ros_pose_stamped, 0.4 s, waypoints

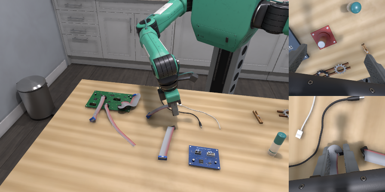R 646 145 48, -21 15 -97, 62 78 -1, 24. L 464 523 188, 0 0 -100, 0 -100 0, 110. Camera 1176 502 603, -56 -56 -61, -70 71 -1
right_pose: {position: {x: 0.6462, y: 0.1449, z: 0.0484}, orientation: {x: -0.328, y: -0.936, z: -0.037, w: 0.123}}
right_gripper: {position: 0.0236}
left_pose: {position: {x: 0.4642, y: 0.5232, z: 0.1876}, orientation: {x: 1.000, y: 0.000, z: -0.001, w: 0.001}}
left_gripper: {position: 0.1100}

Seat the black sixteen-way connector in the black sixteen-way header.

right_pose: {position: {x: 0.6674, y: 0.0958, z: 0.1226}, orientation: {x: -0.484, y: -0.869, z: -0.027, w: 0.098}}
right_gripper: {position: 0.0141}
left_pose: {position: {x: 0.4640, y: 0.5226, z: 0.1879}, orientation: {x: 1.000, y: 0.000, z: -0.002, w: 0.001}}
